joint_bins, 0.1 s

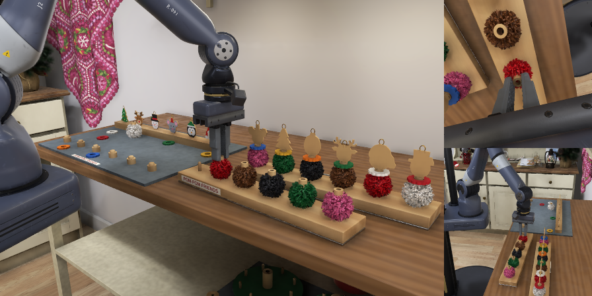R joints 46 39 93 0 48 -116, 361 -313 83, -1 1 -100, -94 33 1, 14. Torso joints 518. Base. Camera -386 -686 348, 86 42 -29, 43 -90 -3

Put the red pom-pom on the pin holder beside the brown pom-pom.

128 128 128 128 128 128 70 128 128 128 128
